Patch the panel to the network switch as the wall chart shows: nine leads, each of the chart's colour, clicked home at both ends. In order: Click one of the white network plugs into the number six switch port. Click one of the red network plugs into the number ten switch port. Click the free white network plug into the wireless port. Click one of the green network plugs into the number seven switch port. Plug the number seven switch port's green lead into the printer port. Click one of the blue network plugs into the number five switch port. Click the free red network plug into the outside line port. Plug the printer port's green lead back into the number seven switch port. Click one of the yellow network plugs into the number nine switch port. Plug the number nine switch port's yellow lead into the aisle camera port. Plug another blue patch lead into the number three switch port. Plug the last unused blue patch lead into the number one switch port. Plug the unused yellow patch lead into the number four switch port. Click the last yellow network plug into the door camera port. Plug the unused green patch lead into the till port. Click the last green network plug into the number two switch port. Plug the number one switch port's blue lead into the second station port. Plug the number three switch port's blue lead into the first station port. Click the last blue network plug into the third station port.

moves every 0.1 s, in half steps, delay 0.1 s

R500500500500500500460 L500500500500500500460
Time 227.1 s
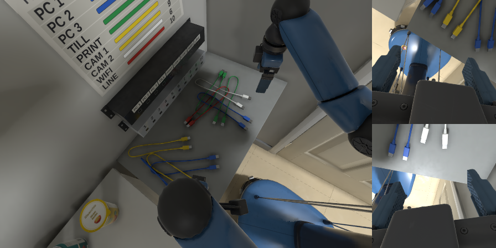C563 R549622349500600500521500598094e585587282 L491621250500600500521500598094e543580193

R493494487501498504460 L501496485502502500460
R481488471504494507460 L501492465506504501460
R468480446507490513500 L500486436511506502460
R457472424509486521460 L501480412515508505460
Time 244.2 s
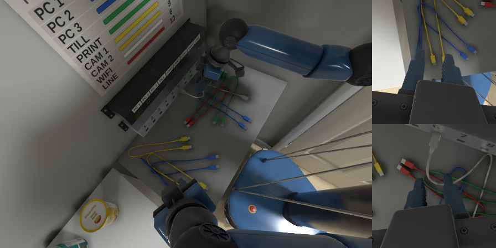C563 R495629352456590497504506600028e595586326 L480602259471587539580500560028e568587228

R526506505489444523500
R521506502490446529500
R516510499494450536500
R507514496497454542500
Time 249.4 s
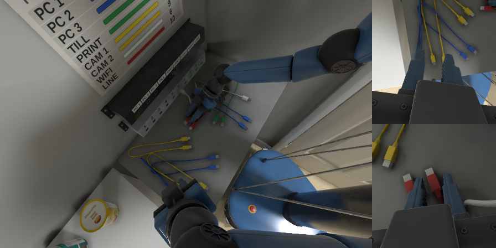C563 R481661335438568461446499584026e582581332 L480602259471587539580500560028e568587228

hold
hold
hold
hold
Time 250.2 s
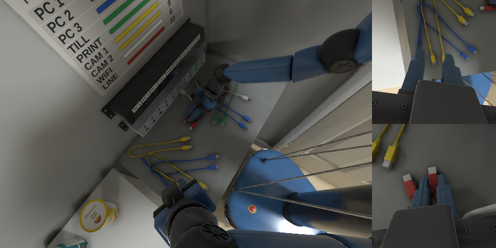C563 R481661335438568461446499584013e582581332 L480602259471587539580500560028e568587228

R518450500499506496500
R526434505501512494500
R532418514502518491500
R534406523502522491500
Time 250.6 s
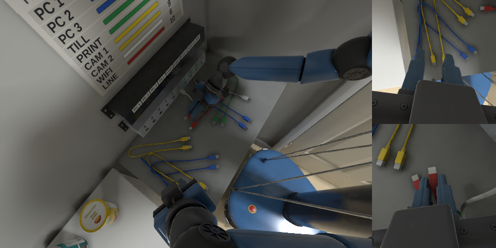C563 R485651335438570464450500586013e591584328 L480602259471587539580500560028e568587228

R532402532502526491500
R529404539502528491500
R531406547503532493500
R536412553503534495500
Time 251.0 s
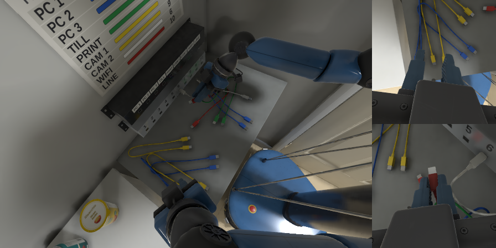C563 R492630342437574477467501594013e602587324 L480602259471587539580500560028e568587228

R545428564503538497500
R556444576502542500500
R561464583502540502500
R564482588502538502500
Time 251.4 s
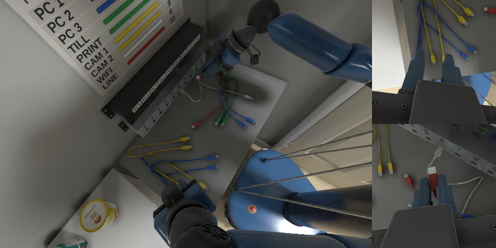C563 R502614356435576497495500600013e609588321 L480602259471587539580500560028e568587228

R569500591503538503500
R566516588503538505500
R555544572504542507500
R538572551504542507500
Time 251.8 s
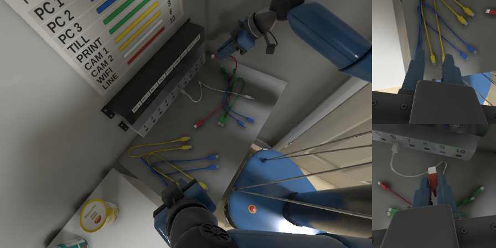C563 R517614377435573520527498596013e618588316 L480602259471587539580500560028e568587228

R508590527506538509500
R478592511506532511500
R453572510505524513500
R440548515503518512500
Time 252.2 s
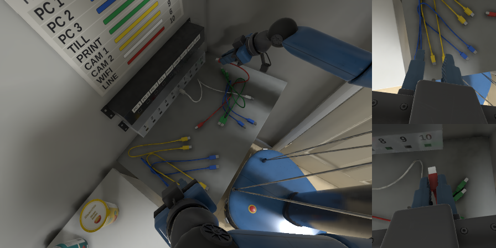C563 R517632382438568539552498586013e619588315 L480602259471587539580500560028e568587228

R447528518501510506500
R463514516500504502500
R482504510
R495500503
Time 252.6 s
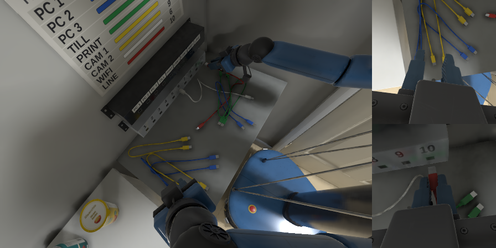C563 R507638386438564544558500582013e612588320 L480602259471588538580500560028e568587228

hold
hold
hold
hold
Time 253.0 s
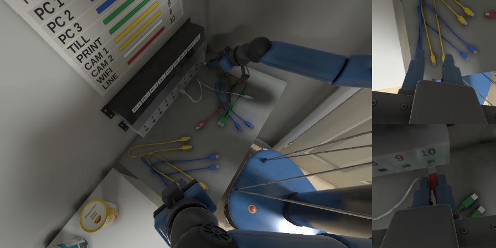C563 R507637386438564544558500582013e612588320 L480602259471587539580500560028e568587228

hold
R495500503500500498500
R490502508
R488502509500500498500
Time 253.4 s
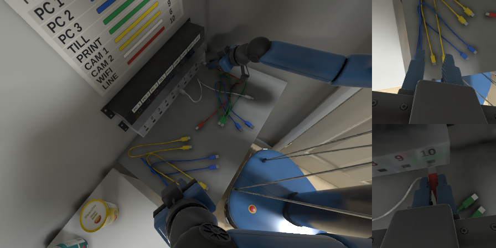C563 R506638387438565544558500582013e611588320 L480602259471587539580500560028e568587228

R488500509
R486498509
R486498509
R490500508
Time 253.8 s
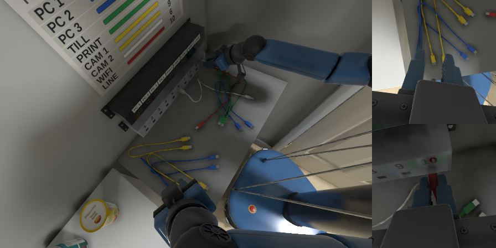C563 R504638388439566544558499582013e608588322 L480602259471587539580500560028e568587228

hold
hold
hold
R491500506
R486500509
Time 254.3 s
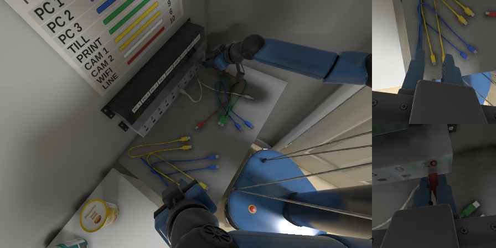C563 R503638389439566544557499582013e607588323 L480602259471587539580500560028e568587228

R484500512
R482500512
R482500512
hold
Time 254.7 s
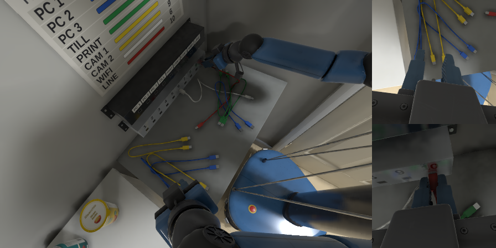C563 R502638390439566544558499582013e605587324 L481602259470587539580500560028e568587228

hold
hold
R495500503
R500500500
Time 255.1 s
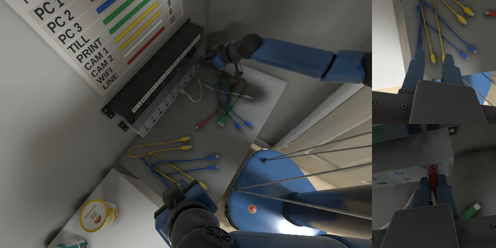C563 R502638390439566544558499582013e605587324 L481602259470587539580500560028e568587228

R502500498
R503500497
hold
hold
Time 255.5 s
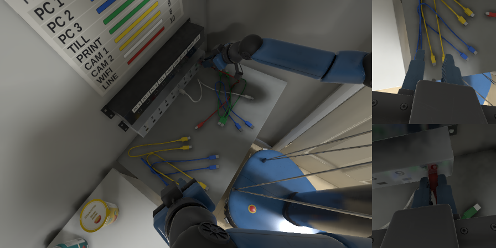C563 R502638390439565544558499582013e606588323 L480602259471588538580500561028e568587228

R503500497500500500515
hold
hold
hold
hold
